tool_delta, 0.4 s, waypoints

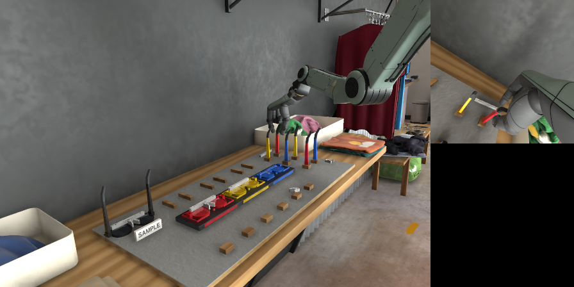R 249 308 1317, -3 100 4, -67 -5 74, 14, tips 19 32 149, 20 79 150, 8 53 89, -13 48 80. Base. Camera 436, -1 26 97, 100 5 0

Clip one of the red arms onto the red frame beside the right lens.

R500502515500500500501t500500500i500500500m500500500r500500500 B500500500
